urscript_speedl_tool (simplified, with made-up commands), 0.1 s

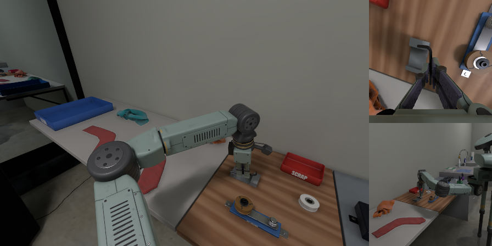R 220 447 463, 20 97 12, -33 19 -92, 5. Base. Camera 523, 0 46 89, 100 0 0

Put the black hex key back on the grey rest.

speedl(in_tool([0.006, -0.061, 0.036, 0.51, -0.12, 0.41]), a=5)
rq_move(255)
set_base([0.000, 0.000, 0.00])
